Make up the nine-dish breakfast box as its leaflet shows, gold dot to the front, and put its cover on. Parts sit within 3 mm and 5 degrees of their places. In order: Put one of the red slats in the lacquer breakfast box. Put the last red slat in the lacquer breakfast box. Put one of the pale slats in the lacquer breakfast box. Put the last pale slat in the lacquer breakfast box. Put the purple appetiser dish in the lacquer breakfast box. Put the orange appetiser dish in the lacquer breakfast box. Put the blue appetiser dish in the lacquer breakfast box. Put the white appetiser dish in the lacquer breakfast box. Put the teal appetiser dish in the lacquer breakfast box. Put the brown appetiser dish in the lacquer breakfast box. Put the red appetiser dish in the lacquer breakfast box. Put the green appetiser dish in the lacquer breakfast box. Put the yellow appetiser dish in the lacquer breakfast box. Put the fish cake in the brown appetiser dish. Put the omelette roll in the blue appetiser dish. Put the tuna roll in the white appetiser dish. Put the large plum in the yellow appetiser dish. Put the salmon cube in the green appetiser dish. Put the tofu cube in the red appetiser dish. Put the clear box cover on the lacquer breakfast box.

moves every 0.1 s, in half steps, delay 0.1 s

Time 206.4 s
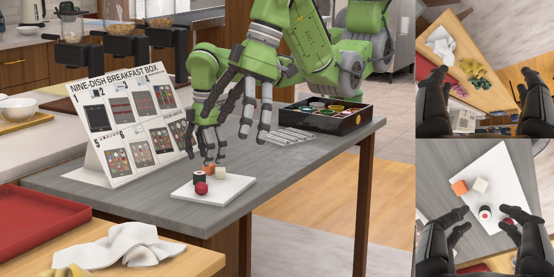C516 R497640681500600500556500417053t518465647i518534646m482534646r482466646e569585710 L510581545466593484543500410126t518574647i518426647m482426647r482574647e566570605

R502498500
hold
R504504500t500501500
R504516502t500507499i500491499m500491499r500509499
R504526502t500502500i500498500m500498500r500502500
R504534500t500504499i500494499m500494499r500506499
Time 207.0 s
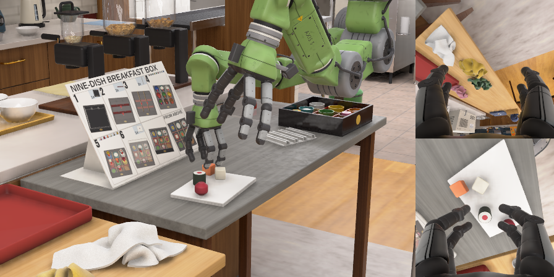C516 R497643681500600500556500417047t518469646i518531646m482531646r482469646e569585710 L510581545466593484543500410126t518574647i518426647m482426647r482574647e566570605

R504534500t500512497i500484496m500484496r500516496
R502526502t500500501i500500501m500500501r500500501
R502516502t500498501
Rm500509503r500490503
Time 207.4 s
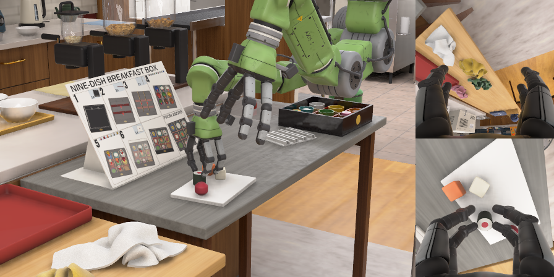C516 R497649681500600500556500417033t518474646i518523645m482523645r482476645e569586710 L510581545466593484543500410126t518574647i518426647m482426647r482574647e566570606

Rm500505501r500495501
Rt500499500i500502500m500502500
hold
Rt500505500i500494500m500494500r500505500
Ri500495500
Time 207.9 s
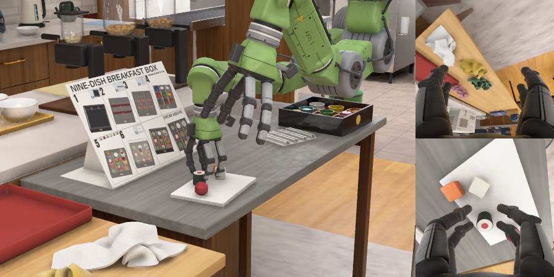C516 R497650681500600500556500417043t518471647i518530647m482530647r482470647e569587710 L510581545466593484543500410126t518574647i518426647m482426647r482574647e566570605

Rt500505500i500495500r500506500
Rt500505500i500494500m500494500r500506500
Rt500505500r500506500
Rt500503499i500495498m500494498r500505498
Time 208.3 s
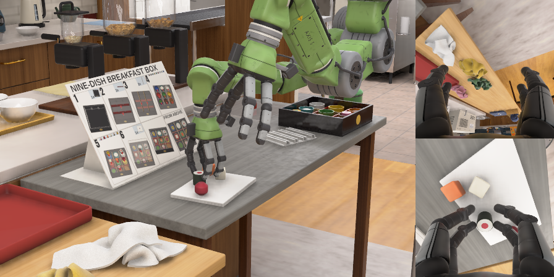C516 R497650681500600500556500417031t518477647i518523647m482524647r482476647e569587710 L510581545466593484543500410126t518574647i518426647m482426647r482574647e566570605

Rt500504498i500493497m500491497r500509497
hold
hold
Rt500501500i500498500r500508498
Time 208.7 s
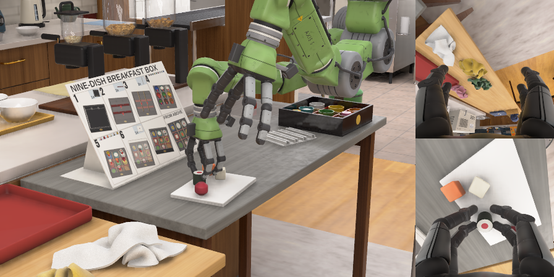C516 R497650681500600500556500417019t518481645i518516644m482522646r482477646e569587710 L510581545466593484543500410126t518574647i518426647m482426647r482574647e566570605

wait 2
R502480502
R502458502
R504434504500502500500
R511422515500506500500
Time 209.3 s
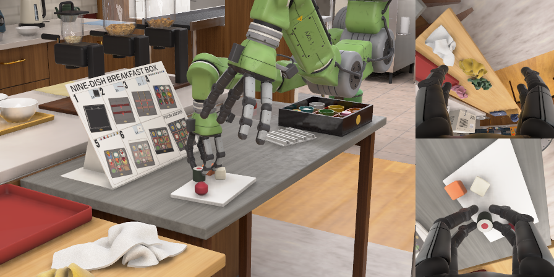C516 R497644681500600500556500417018t518482645i518515644m482522646r482477646e569586710 L510581545466593484543500410126t518574647i518426647m482426647r482574647e566570605

R526430545500520500500
R542454578500536498500
R553478601500548498500
R556492609500552498500
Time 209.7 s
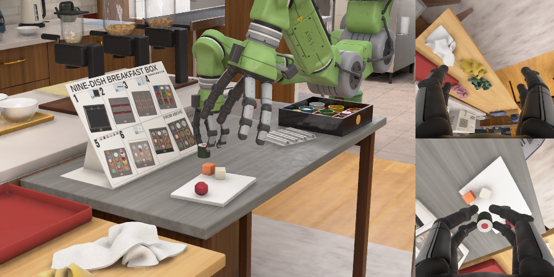C516 R503632693499600499539500408018t518482645i518515644m482522646r482477646e577589717 L510581545466593484543500410126t518574647i518426647m482426647r482574647e566570605

R558498613502554498500
R558500613502556498500
R556502613500556496500
R556502613500554496500
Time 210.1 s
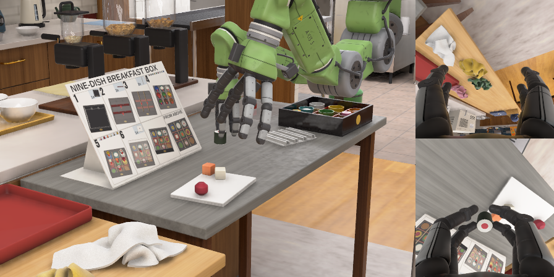C516 R513631713499600499505500400018t518482645i518515644m482522646r482477646e587592724 L510581545466593484543500410126t518574647i518426647m482426647r482574647e566570605

R554502615502554498500
R554500615502556498500
R554500615502556498500
R554502617502556498500
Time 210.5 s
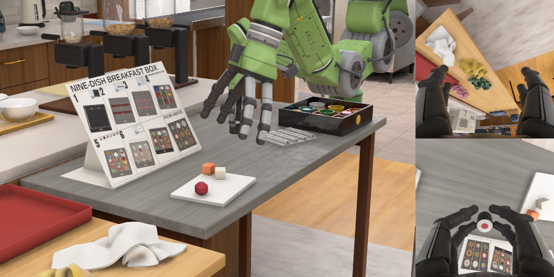C516 R526631740499600499461499408018t518482645i518515644m482522646r482477646e599595731 L510581545466593484543500410126t518574647i518426647m482426647r482574647e566570605

R552502615502554498500
R552500615502554498500
R552500617502556498500
R550500619502556498500
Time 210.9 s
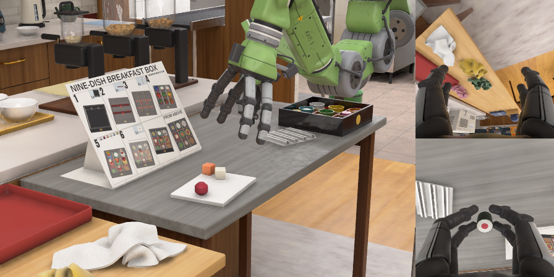C516 R537631764500600499428499430018t518482645i518515644m482522646r482477646e603595735 L510581545466593484543500410126t518574647i518426647m482426647r482574647e566570605

R550500619502554498500
R552500619502554500500
R554502619502550500500
R558500617502544498500
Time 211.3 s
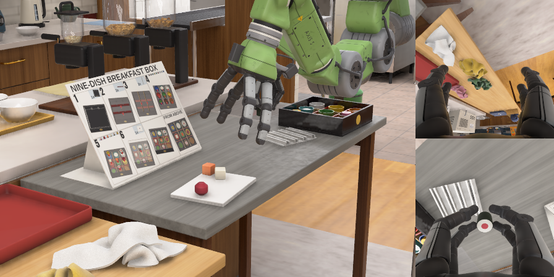C516 R547631789499600499407499463018t518482645i518515644m482522646r482477646e601595743 L510581545466593484543500410126t518574647i518426647m482426647r482574647e566570605

R564500615502532498500
R570498614502522500500
R576498610502512500500
R580500608
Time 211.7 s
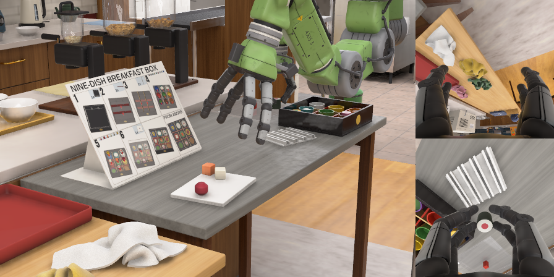C516 R558631810500600499402499483018t518482645i518515644m482522646r482477646e600594751 L510581545466593484543500410126t518574647i518426647m482426647r482574647e566570605

R583500606
R583498606
R583498606
R583500606
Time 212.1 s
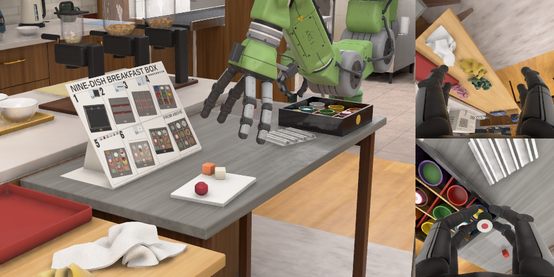C516 R575631832500600499401499485018t518482645i518515644m482522646r482477646e602591764 L510581545466593484543500410126t518574647i518426647m482426647r482574647e566570605

R583500604
R581498602
R569500590
R556506571
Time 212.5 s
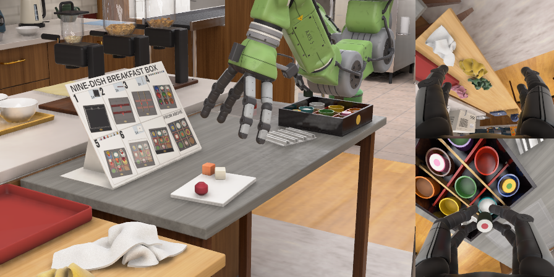C516 R591632854500600499401500484018t518482645i518515644m482522646r482477646e606584781 L510581545466593484543500410126t518574647i518426647m482426647r482574647e566570605

R536516542
R517524517
R506518502
hold
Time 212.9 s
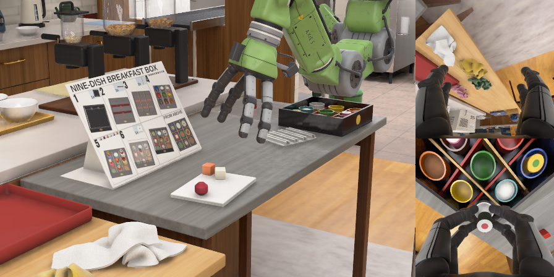C516 R599636865500600499401500484018t518482645i518515644m482522646r482477646e609579789 L510581546466593484543500410126t518574647i518426647m482426647r482574647e566570605

Re498480500
hold
hold
Re498478502
hold
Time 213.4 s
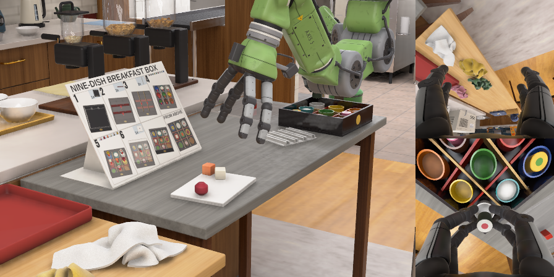C516 R599636865500600500401500484018t518482645i518515644m482522646r482477646e609579788 L510581545466593484543500410126t518574647i518426647m482426647r482574647e566570605

R502498496
hold
hold
hold
R500514498
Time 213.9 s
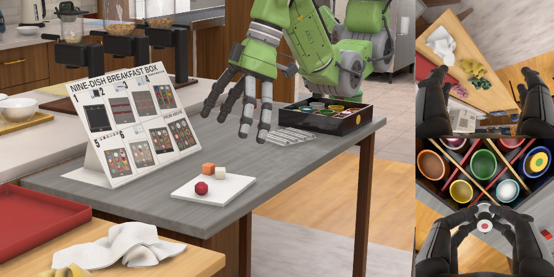C516 R599636864500600500401500484018t518482645i518515644m482522646r482477646e609579788 L510581545466593484543500410126t518574647i518426647m482426647r482574647e566570605

R502528496
R502538496
R502540498
R500532500
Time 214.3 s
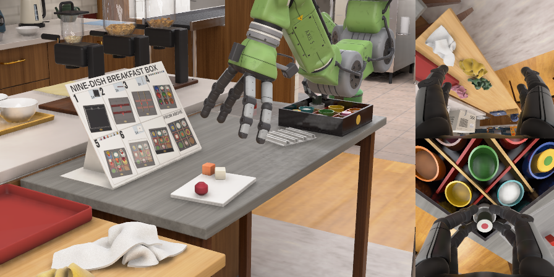C516 R599642864500600500401500484018t518482645i518515644m482522646r482477646e609580788 L510581545466593484543500410126t518574647i518426647m482426647r482574647e566570605

R502522498
R502510498
hold
hold
